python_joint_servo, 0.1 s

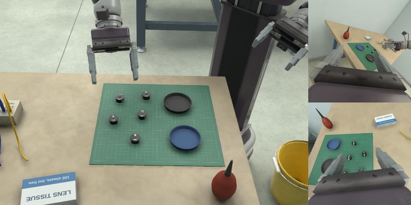R joints -7 54 23 77 112 36 31, 603 4 966, 47 61 -63, 79 -61 1, 94. L joints 90 71 36 131 -84 -85 136, 282 268 1007, 99 -1 -14, 2 -97 25, 94. Torso joints 817. Camera 1021 486 1464, -56 -47 -68, -66 75 3
right.servo_j([-0.124, 0.941, 0.401, 1.349, 1.949, 0.635, 0.539])
right.gripper.move(0.094)
left.servo_j([1.567, 1.237, 0.632, 2.285, -1.458, -1.489, 2.377])
left.gripper.move(0.094)
torso.move(0.817)

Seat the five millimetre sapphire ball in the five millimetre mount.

right.servo_j([-0.097, 0.842, 0.442, 1.446, 1.950, 0.660, 0.500])
left.servo_j([1.563, 1.236, 0.631, 2.286, -1.455, -1.491, 2.378])
